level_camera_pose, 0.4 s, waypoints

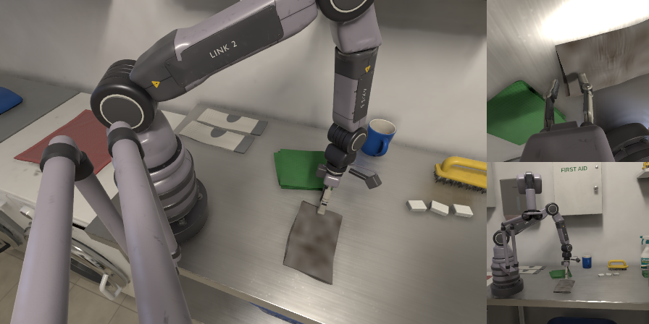R 204 534 383, -7 99 -16, -36 -17 -92, 34. Camera 569, 0 71 70, 100 0 0
R551633346493599484464483408034

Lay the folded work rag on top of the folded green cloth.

R551638346494598484464482408027
